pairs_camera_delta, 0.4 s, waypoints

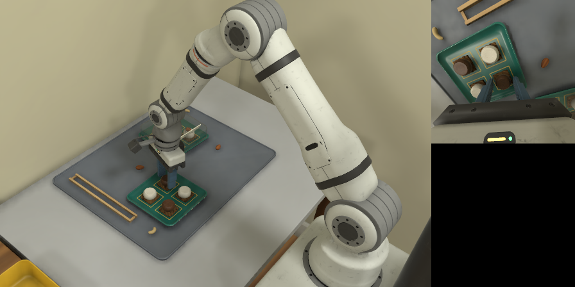R -133 93 1324, -7 76 65, -56 -57 61, 43. Base. Camera 1774, 7 -76 -65

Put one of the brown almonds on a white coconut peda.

position x=-28 y=-45 z=-7 rotation rx=-0.3 ry=+2.8 rz=+2.4
